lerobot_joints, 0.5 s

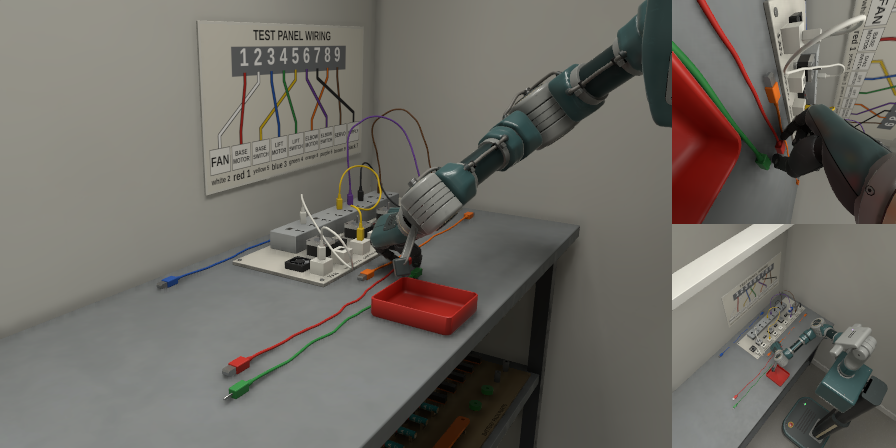R joints 53 28 -97 97 7 -104 65, 492 -147 12, -2 -71 -70, 100 -2 0, 13, tips 14 27 124, 15 68 125, 6 43 74, -10 40 66, -21 39 59. Torso joints 780. Base. Camera 13 854 399, 51 -81 -28, -85 -53 1
{"j1.pos": 53.2, "j2.pos": 27.7, "j3.pos": -97.3, "j4.pos": 96.8, "j5.pos": 6.6, "j6.pos": -104.0, "j7.pos": 64.7, "grip.pos": 14, "thumb_x.pos": 14.1, "thumb_y.pos": 27.2, "thumb_z.pos": 124.4, "index_x.pos": 14.7, "index_y.pos": 68.0, "index_z.pos": 125.4, "middle_x.pos": 6.2, "middle_y.pos": 43.2, "middle_z.pos": 74.1, "ring_x.pos": -9.6, "ring_y.pos": 40.4, "ring_z.pos": 65.6, "little_x.pos": -21.3, "little_y.pos": 39.2, "little_z.pos": 59.5, "t1.pos": 779.9, "forward.pos": 0.0, "left.pos": 0.0, "turn_left.pos": 0.0}

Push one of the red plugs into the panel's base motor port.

{"j1.pos": 53.4, "j2.pos": 28.2, "j3.pos": -97.2, "j4.pos": 97.1, "j5.pos": 6.8, "j6.pos": -103.8, "j7.pos": 64.4, "grip.pos": 0, "thumb_x.pos": 14.9, "thumb_y.pos": 35.6, "thumb_z.pos": 124.4, "index_x.pos": 15.5, "index_y.pos": 57.0, "index_z.pos": 125.7, "middle_x.pos": 5.7, "middle_y.pos": 43.6, "middle_z.pos": 73.6, "ring_x.pos": -9.7, "ring_y.pos": 40.6, "ring_z.pos": 65.2, "little_x.pos": -21.1, "little_y.pos": 39.2, "little_z.pos": 59.6, "t1.pos": 779.8, "forward.pos": 0.0, "left.pos": 0.0, "turn_left.pos": 0.0}
